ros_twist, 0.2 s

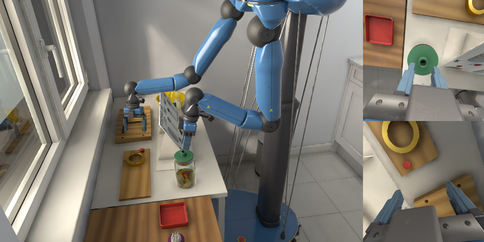R 612 -151 121, 4 13 -99, 95 -30 0, 94. L 372 184 220, 21 -1 -98, -4 -100 0, 37. Base. Camera 444 1197 925, -5 -86 -50, -99 10 -6

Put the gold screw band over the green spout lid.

right_twist: {linear: {x: 0.000, y: 0.000, z: 0.000}, angular: {x: 0.00, y: 0.00, z: 0.00}}
right_gripper: {position: 0.094}
left_twist: {linear: {x: -0.024, y: -0.001, z: 0.033}, angular: {x: -0.02, y: -0.24, z: 0.13}}
left_gripper: {position: 0.037}
cmd_vel: {linear: {x: 0.000, y: 0.000}, angular: {z: 0.00}}
